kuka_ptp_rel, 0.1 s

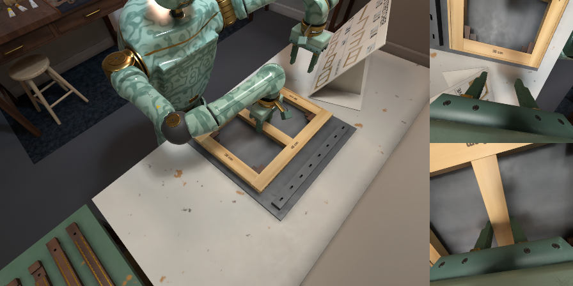R joints 106 9 -78 85 -140 127 30, 556 3 34, 0 0 -100, 1 -100 0, 35. L joints 137 45 -97 102 -110 121 -75, 536 219 153, -1 -1 -100, -100 0 1, 60. Torso joints 130. Base. Camera 835 -448 688, -44 36 -82, 70 71 -7

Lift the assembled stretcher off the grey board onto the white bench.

R: PTP_REL {A1 0.85, A2 -0.06, A3 0.10, A4 -0.23, A5 0.47, A6 0.49, A7 -0.32}
R: GRIP(0.0)
